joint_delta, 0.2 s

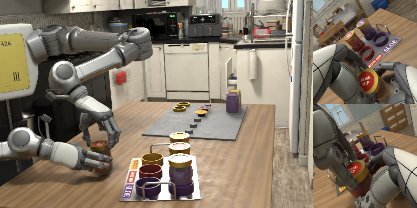R joints 44 24 -67 95 13 -26 112, 615 167 44, -12 88 -47, 99 14 0, 52, tips 13 17 134, 26 85 136, 7 85 135, -11 46 60. L joints 76 51 -86 123 50 -99 130, 615 169 94, 0 0 -100, -77 -64 0, 55, tips 13 -15 134, 26 -87 136, 7 -87 135, -11 -44 71. Torso joints 752. Base. Camera 1614 -246 484, -82 51 -25, 54 84 -6

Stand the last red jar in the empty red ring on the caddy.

R499500500499500501500485t503541488i498478496m500480495r500499501 L499543475527438602379482t504458488i498522496m499521494r500500497 T501 B500500500
